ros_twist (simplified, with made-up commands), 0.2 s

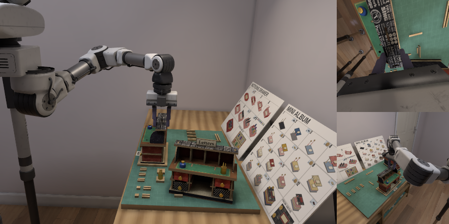R 671 14 175, 0 1 -100, 98 -18 0, 39. Base. Camera 544 -921 506, 15 94 -29, 99 -15 3

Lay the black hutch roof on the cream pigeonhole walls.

twist: {linear: {x: 0.000, y: -0.001, z: -0.015}, angular: {x: 0.00, y: 0.00, z: 0.00}}
gripper: {position: 0.000}
cmd_vel: {linear: {x: 0.000, y: 0.000}, angular: {z: 0.00}}
